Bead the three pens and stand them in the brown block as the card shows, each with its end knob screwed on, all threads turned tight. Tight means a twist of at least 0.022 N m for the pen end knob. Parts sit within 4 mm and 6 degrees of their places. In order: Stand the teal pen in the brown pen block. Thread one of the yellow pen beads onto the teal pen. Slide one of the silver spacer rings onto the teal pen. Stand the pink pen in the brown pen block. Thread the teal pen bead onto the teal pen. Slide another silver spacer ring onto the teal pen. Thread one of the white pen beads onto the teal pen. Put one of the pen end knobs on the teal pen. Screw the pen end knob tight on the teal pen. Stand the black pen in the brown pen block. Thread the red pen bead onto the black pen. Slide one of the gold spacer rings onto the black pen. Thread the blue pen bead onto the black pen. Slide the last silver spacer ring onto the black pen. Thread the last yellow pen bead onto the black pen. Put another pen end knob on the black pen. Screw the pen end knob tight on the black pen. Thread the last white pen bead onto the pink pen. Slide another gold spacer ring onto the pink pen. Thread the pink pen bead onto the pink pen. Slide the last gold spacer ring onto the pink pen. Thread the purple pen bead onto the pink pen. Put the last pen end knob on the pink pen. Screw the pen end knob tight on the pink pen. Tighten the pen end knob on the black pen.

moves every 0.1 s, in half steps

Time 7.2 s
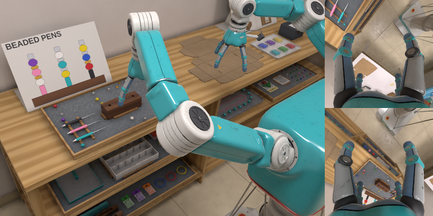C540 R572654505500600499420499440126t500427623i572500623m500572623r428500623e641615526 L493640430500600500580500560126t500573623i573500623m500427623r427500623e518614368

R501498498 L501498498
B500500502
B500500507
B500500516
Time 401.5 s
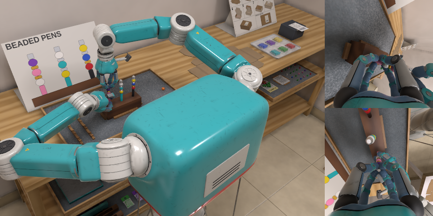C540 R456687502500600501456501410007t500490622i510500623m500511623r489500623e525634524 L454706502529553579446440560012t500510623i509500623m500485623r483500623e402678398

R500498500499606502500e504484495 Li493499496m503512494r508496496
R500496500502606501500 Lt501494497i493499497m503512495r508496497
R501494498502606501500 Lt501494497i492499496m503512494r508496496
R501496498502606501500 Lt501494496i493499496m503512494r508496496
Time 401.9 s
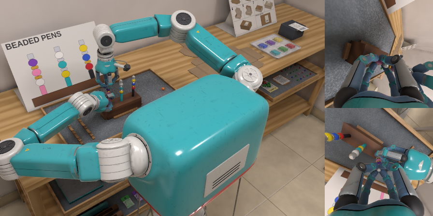C540 R456687502500600501409500459007t500490622i510500623m500511623r490500623e525631523 L454706502529553579446440560012t500510623i509500623m500485623r483500623e402678398

R503496500500608500500e503482492 Lt501493496i493499496m503512494r508496496
R503496500500608500500 Li493499496m503512494r508496496
R501496498502606501500 Lt501494497i493499497m503512494r508496496
R501496498502606501500e502484491 Lt501494497i493499497m503512494r508496496
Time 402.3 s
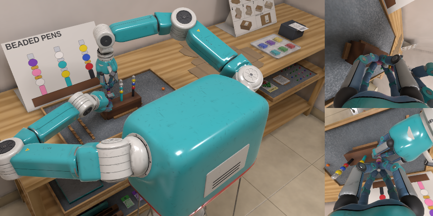C540 R456687502501600500412500547007t500490622i510500623m500511622r490500623e526627521 L454706503529553579446441560012t500510623i509500623m500485623r483500623e402678398

R501496498500606503500 Lt501494497i493499497m503512494r508496496
R501496498500606503500e502476487 Lt501493497i493499497m503511495r508496497
R502496501500606500500 Lt501493497i493499497m503511495r508496497
R501496498500606500500 Li493499496m503511494r508496496
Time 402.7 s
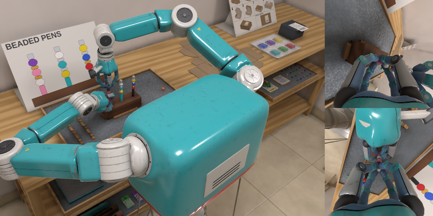C540 R456687502501600500473500596007t500490622i510500623m500511622r490500623e526623518 L454706502529553579446440560012t500510623i509500623m500485623r483500623e402678398

R501496498502608501500 Lt501494497i492499496m503511494r508496496
R503496500502608501500e500478483 Lt501494496i492499496m503511494r508496496
R501496498502606501500 Lt501494496i493499496m503511494r508496496
R501496498502606501500 Lt501494496i494499496m503511494r508496496
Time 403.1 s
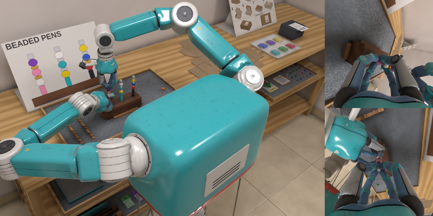C540 R456687502500600501551499586007t500490622i510500623m500511622r490500623e526619515 L454706503529553579446440560012t500510623i509500623m500485623r483500623e402678398

R501496498500602500500e500480480 Lt501494497i494499497m503511495r508496497
R503496500500566500500 Lt501493497i493499497m503511495r508496497
Lt501494497i493499497m503511495r508496496
R503496500500504500500 Lt501494497i491499496m503512494r508496496
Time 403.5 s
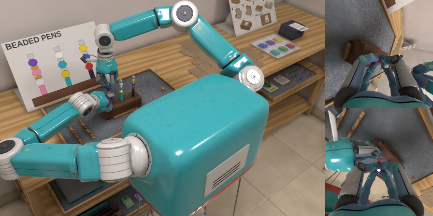C540 R456687502501600500580499560007t500490622i510500623m500511622r490500623e526616512 L454706503529553579446440560011t500510623i509500623m500485623r483500623e402678398

Lt501494497i493499496m503511495r508496496
Lt501494497i494499497m503511495r508496496
Lt501494497i494499497m503511495r508496496
Lt501494497i494499497m503511495r508496496
R500494500 Lt501494497i493499497m503511495r508496496
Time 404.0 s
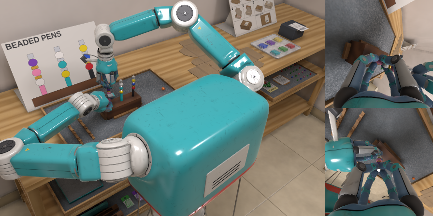C540 R456687502501600500580500559007t500490622i510500623m500511622r490500623e526616512 L454706502529553579446440560011t500510623i509500623m500485623r483500623e402678398

Li493499496m503511495r508496496
Lt501493496i493499496m503511495r508496496
Lt501493496i493499496m503511495r508496496
Lt501493496i493499496m503511495r508496496
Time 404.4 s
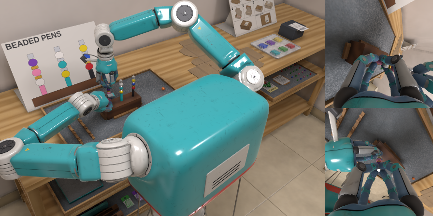C540 R456687502501600500580500560007t500490622i510500623m500511622r490500623e526616512 L454706503529553579446440560011t500509623i509500623m500485623r483500623e402678398

Li493499496m503511495r508496496
R501494498502498501500t500504499i493500497m500494498r507500497 Li493499496m503511495r508496496
R501494498500492500500t500501500i499500500m500499500r501500500 Li493499496m504511495r508496496
R503496500500472500500t500499500i501500500m500501500r499500500 Li493499496m504511495r508496496
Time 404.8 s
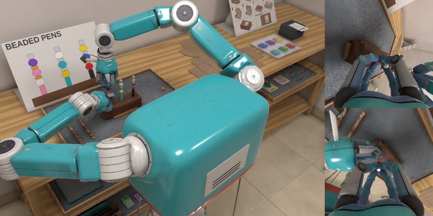C540 R456687502500600500580500561008t500489623i510500623m500511623r489500623e526616512 L454706503529553579446440560011t500509623i509500623m500485623r483500623e402678398

R502498501500440500500t500497499i503500499m500503499r498500499 Li493499496m504511495r508496496
R503498500499414502500t500496499i504500499m500504499r497500499 Lt501494497i492499496m504511495r508496496
R501498498499400502500e502514517 Lt501494497i491499496m504511495r508496496
R501498498500396500500r497500500 Lt501494497i491499496m504511495r508496497
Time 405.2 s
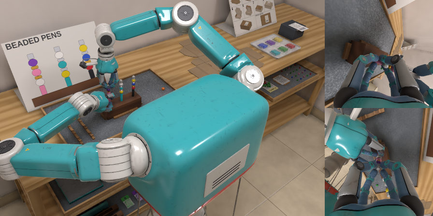C540 R456687502499600500531500595016t500485622i514500622m500514622r486500623e526619516 L454706502529554579446441560011t500509623i509500623m500485623r483500623e402678398

R501496498501394498500i503500500r497500500 Lt501493497i492499496m504511495r508496497
R503498500500394500500t500499500e499518514 Lt501493497i492499496m504511495r508496497
R501498498500394500500t500499501i502500501m500501501 Li492499495m504511495r508496496
R501498498500392500500 Lt501494496i492499495m504511495r508496496
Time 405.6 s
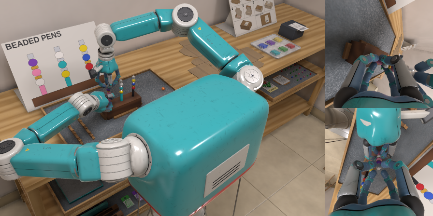C540 R456686502499600500453500588018t500484622i516500622m500515622r483500623e526623519 L454706502529554579446440560011t500509623i509500623m500485623r483500623e402678398

R501498498501392498500m500501501e497520510 Lt501494496i491499495m504511495r508496496
R501498498501394498500m500501500 Lt501494496i491499495m504511495r508496496
R500498497500394500500 Lt501494497i494499497m504511495r508496496
R501498498498394499500e497516508 Lt501494497i493499497m504511495r508496496
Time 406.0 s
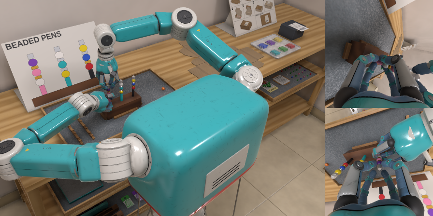C540 R456686502500600500407499537020t500484623i517500623m500517623r483500623e526628522 L454706502529554579446440560011t500509623i509500623m500485623r483500623e402679398

R503498500500394500500 Lt501493497i493499496m504511495r508496496
R501496498500394500500 Lt501493497i492499496m504511495r508496496
R501498498501394498500e498512503 Li492499495m504511495r508496496
R501498498501392498500 Lt501494496i492499496m504511495r508496496
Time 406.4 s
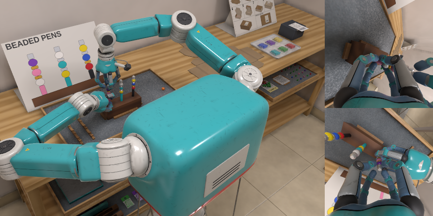C540 R456686502499600500409499459020t500484623i517500623m500517623r483500623e526631523 L454706502529554579446440560011t500509623i509500623m500485623r483500623e402678398

R501496498500392500500 Lt501494496i493499496m504511495r508496496
R501498498500394500500 Lt501494496i491499495m504511495r508496496
R501498498500394500500e498510503 Li492499496m504511495r508496496
R501498498501394498500 Lt501493497i494499497m504511495r508496496
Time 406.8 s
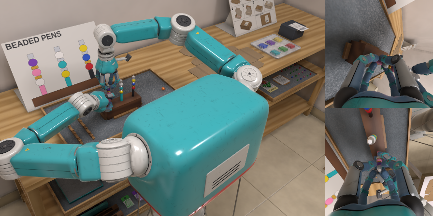C540 R456687502499600500477500403020t500484623i517500623m500517623r483500623e525634525 L454706502529554579446441560011t500509623i509500623m500485623r483500623e402678398

R501496498501394498500 Lt501493497i493499497m504511495r508496497
R501498498500394500500e498512503 Lt501493497i492499496m504511495r508496496
R501496498500394500500 Li491499495m504511495r508496496
R503496500500392500500 Lt501494496i492499496m504511495r508496496
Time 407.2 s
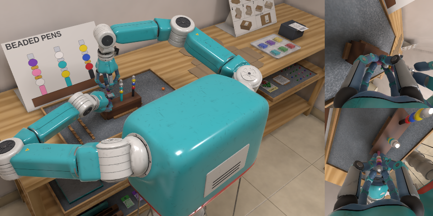C540 R456687502500600500554500416020t500484623i517500623m500517623r483500623e525637525 L454706502529553579446440560011t500509623i509500623m500485623r483500623e402678398

R501498498500392500500e500508503 Lt501494496i493499496m504511495r508496496
R501498498501394498500 Lt501494496i493499496m504511495r508496496
R501496498501394498500 Lt501493497i494499497m504511495r508496496
R501498498500414500500 Lt501493497i493499497m504511495r508496497
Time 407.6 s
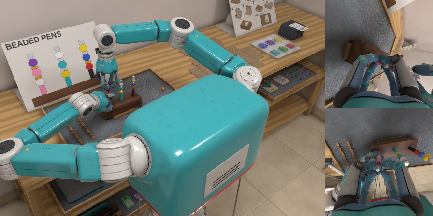C540 R456686502500600501598500481020t500484623i517500623m500517623r483500623e525639525 L454706502529554579446441560011t500509623i509500623m500485623r483500623e402678398

R501498498500456500500 Lt501493497i492499496m504511495r508496497
R501496498500488500500 Lt501493496i491499495m504511495r508496496
Lt501494496i492499496m504511495r508496496
Lt501494496i492499496m504511495r508496496
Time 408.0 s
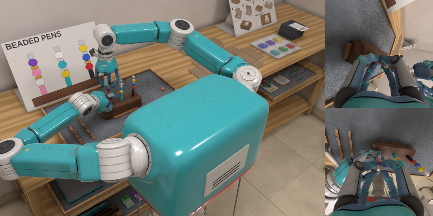C540 R456686502500600500600500501020t500484623i517500623m500517623r483500623e525640526 L454706502529553579446440560011t500509623i509500623m500485623r483500623e402678398

Rt500505500i495500500m500495500r505500500 Li493499496m504511495r508496496
Lt501493497i494499497m504511495r508496496
Rt500505500i494500500 Lt501493497i494499497m504511495r508496496
Rt500506500i494500500m500495500r505500500 Lt501493497i493499496m504511495r508496496
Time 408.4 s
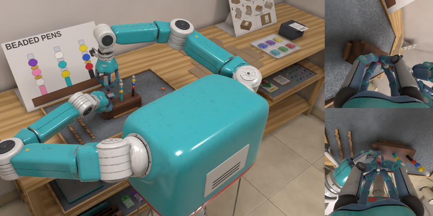C540 R456687502500600500600500501012t500488623i513500624m500513623r487500623e525640526 L454706502529554579446440560011t500509623i509500623m500485623r483500623e402678398

Ri494500500m500495500r501500500 Li491499495m504511495r508496496
Rt500500499i494500500m500495500 Lt501493496i491499495m504511495r508496496
Rt500503498i496500498m500496498r505500498 Lt501494496i492499496m504511495r508496496
Rt500507496i491500495m500491495r511500495 Lt501494496i493499496m504511495r508496496
Rt500508496i492500494 Li493499496m504511495r508496496
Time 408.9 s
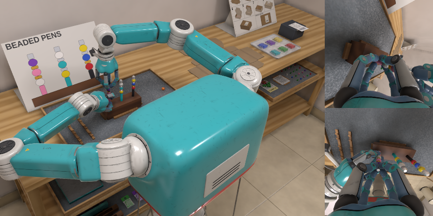C540 R456686502500600500600500501009t500489624i509500624m500511624r487500624e525640526 L454706502529554579446440560011t500509623i509500623m500485623r483500623e402678398

Lt501493497i493499497m504511495r508496496
R501498498500520500500 Lt501493497i493499496m504511495r508496496
R501496498500562500500e500492497 Lt501493497i492499496m504511495r508496496
R503496500500594500500i492500496m500491495r510500495 Li492499496m504511495r508496496
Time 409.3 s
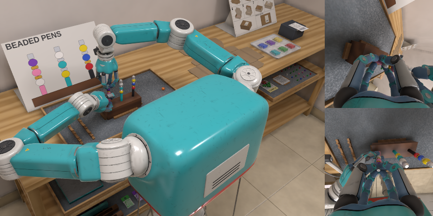C540 R456687502500600500595500470007t500490623i509500623m500511623r488500624e525640525 L454706502529553579446440560011t500509623i509500623m500485623r483500623e402678398

R501496498500604500500i491500495e502486497 Lt501494496i492499496m504511495r508496496
R501498498500606500500t500508496i490500495m499489494r512500494 Lt501493496i491499495m504511495r508496496
R501496498502606501500t500509496i489500494m499488493r513500493 Lt501493496i492499496m504511495r508496496
R503496500502606501500m499488493e506486499 Lt501493497i492499496m504511495r508496497
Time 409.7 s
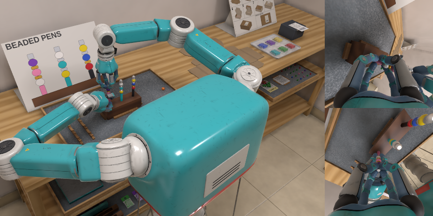C540 R456687502500600500554500416007t500491623i509500623m500511623r488500623e525637525 L454706502529553579446440560011t500509623i509500623m500485623r483500623e402678398

R501496498500608500500m499488493 Lt501493497i493499497m504511495r508496497
R501496498500608500500m499488493 Li493499496m504511495r508496496
R500498500500606500500e504484495 Lt501493496i492499495m504511495r508496496
R502496501502606501500 Lt501493496i491499495m504511495r508496496
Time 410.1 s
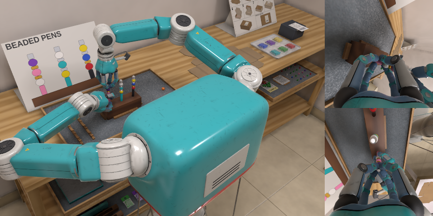C540 R456687502500600500466500406007t500491623i509500623m500511623r489500623e525634524 L454706503529553579446440560011t500509623i509500623m500485623r483500623e402678398

R503496500502606501500 Lt501493496i491499495m504511495r508496496
R501496498500606500500 Lt501493496i492499496m504511495r508496496
R500496500500608500500e502486494 Lt501493496i493499496m504511495r508496496
R501496498502608501500 Lt501493496i494499497m504511495r508496496
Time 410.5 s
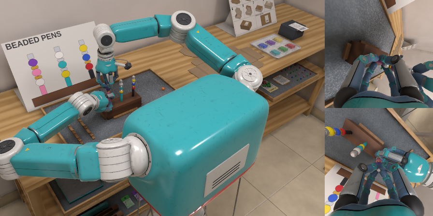C540 R456687502500600500409500459007t500491623i509500623m500511623r489500623e525631523 L454706503529553579446441560012t500510623i509500623m500485623r483500623e402678398

R503496500502606501500 Lt501493496i492499496m504511495r508496496
R503496500499606502500e505480494 Lt501493496i492499496m504511495r508496496
R500496500499606502500 Lt501493496i493499496m504511495r508496496
R501496498500606500500 Lt501493496i494499497m504511495r509496496
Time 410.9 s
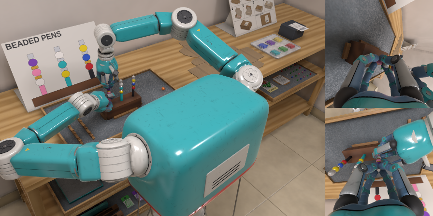C540 R456687502500600500407500537007t500491624i509500623m500511623r489500623e526627522 L454706503529553579446441560012t500510623i509500623m500485623r483500623e402678398

R501496498500606500500 Lt501493496i494499497m504511495r509496496
R501496498502606501500e501480488 Lt501493496i493499497m504511495r509496496
R501496498502608501500 Lt501493496i493499497m504511495r509496496
R501496498500608500500e501480486 Lt501493496i493499497m504511495r509496496
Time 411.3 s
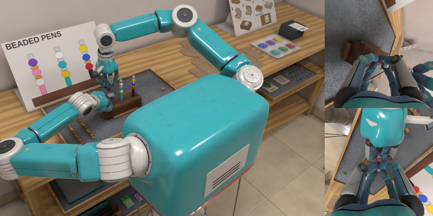C540 R456687502500600500463500593007t500491624i509500623m500511623r489500623e526624519 L454706503529553579446440560011t500509623i509500623m500485623r483500623e402678398

R502496501500606500500 Lt501493496i494499497m504511495r509496496
R503496500500606500500 Li494499497m504511495r509496496
R501496498500606500500m499488493e500480483 Li494499497m504511495r509496496
R501496498502606501500m499488493 Li494499497m504511495r509496496
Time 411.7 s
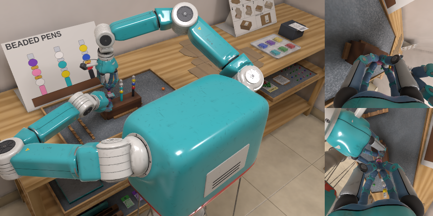C540 R456687502500600500542500591007t500491624i509500623m500511623r489500623e526620516 L454706503529554579446440560011t500509623i509500623m500485623r483500623e402678398

R501496498502606501500m499488493 Li494499497m504511496r509496496
R503496500500586500500m499488493e500482483 Li494499497m504511495r509496496
R503496500500544500500m499488493 Li494499497m504511496r509496496
Rm499488493 Li494499497m504510495r509496496
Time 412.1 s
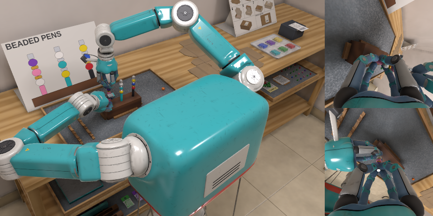C540 R456687502500600500580500560007t500491624i509500623m500511623r489500623e526616513 L454706502529553579446440560011t500509623i509500623m500485623r483500623e402678398

Rm498488493 Li493499497m504511495r509496496
R501496498500500500500m498488493 Li494499497m504511495r509496496
Rm498488493 Li494499497m504511495r509496496
R501496498500498500500t500505497i494500497m499493496r507500496 Li494499497m504511495r509496496
R501496498500492500500t500501500i499500500m500499500r501500500 Li494499497m504511495r509496496
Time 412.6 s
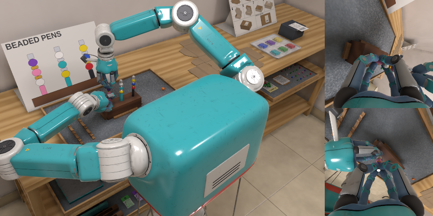C540 R456687502500600500580500560007t500490624i509500623m500511623r488500623e526616513 L454706502529554579446441560011t500509623i509500623m500485623r483500623e402678398

R501496498500472500500t500499500i501500500m500501500r499500500 Li494499497m504511495r509496496
R503496500501440498500t500497500i503500500m500503500r498500500 Li494499497m504511495r509496496
R503498500501414498500t500496499i504500499m500504499r497500499 Li493499497m504511495r509496496
R501498498500400500500t500494499i506500499m500506499r494500499e501516516 Li493499497m504511495r509496496
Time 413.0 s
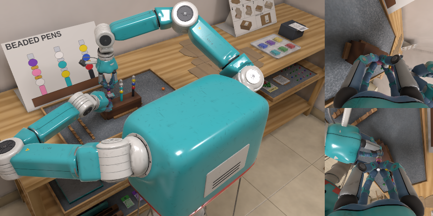C540 R456686502500600500549500587013t500487624i512500623m500513623r486500623e526619515 L454706502529554579446441560011t500509623i509500623m500485623r483500623e402678398

R501498498500394500500t500494499i505500500m500503500r496500500 Li493499497m504511495r509496496
R501496498500394500500t500497499r498500500 Li493499496m504511495r509496496
R501498498498394499500t500499500m500501501e499520514 Li493499496m504511495r509496496
R500498500498394499500t500501500 Li493499497m504511495r509496496
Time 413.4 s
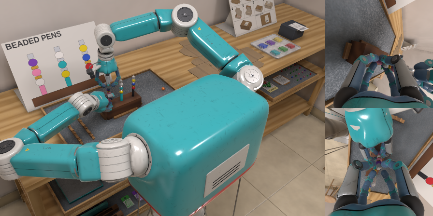C540 R456686502500600500481500598021t500482623i516500623m500516623r483500623e526623519 L454706502529554579446441560011t500509623i509500623m500485623r483500623e402678397

R501498498500394500500 Li493499497m504511495r509496496
R501498498500394500500e497518510 Li492499496m504511495r509496496
R501498498498394499500 Li493499497m504511495r509496496
R501498498498394499500e496512505 Lt501493497i494499497m504511495r509496496
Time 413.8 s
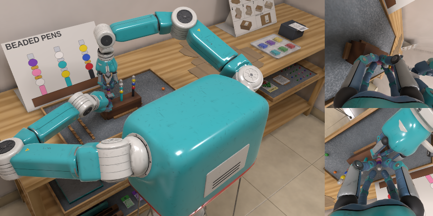C540 R456687502500600500411500546021t500483623i517500623m500517623r483500623e526627521 L454706502529554579446441560011t500509623i509500623m500485623r483500623e402678398

R501498498500392500500 Lt501493497i493499496m504511495r509496496
R501496498500392500500 Li493499497m504511495r509496496
R501498498500394500500 Lt501493496i493499496m504511495r509496496
R501498498500394500500e496514505 Lt501493496i492499496m504511495r509496496
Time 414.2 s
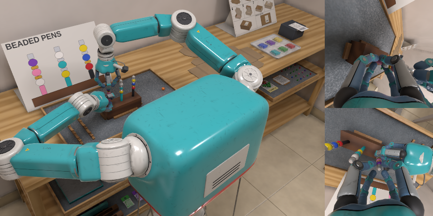C540 R456687502500600500403500477021t500483623i517500623m500517623r483500623e526631523 L454706502529554579446440560011t500509623i509500623m500485623r483500623e402678398

R501498498501394498500 Lt501493496i492499496m504511495r509496496
R501496498500394500500 Li493499497m504511495r509496496
R501498498498394499500e499512504 Lt501493496i493499496m504511495r509496496
R501498498500394500500 Lt501493496i492499496m504511495r509496496
